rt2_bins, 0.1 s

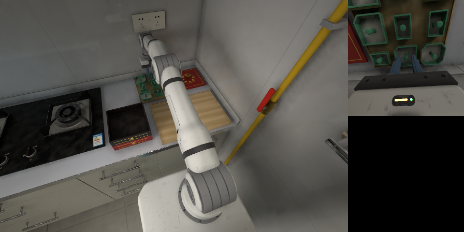R 814 -1 43, 0 0 -100, 0 100 0, 29. Base. Camera -6 126 688, 57 -19 -80, -32 -95 0

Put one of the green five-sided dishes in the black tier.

0 128 128 128 128 128 128 238 128 128 128
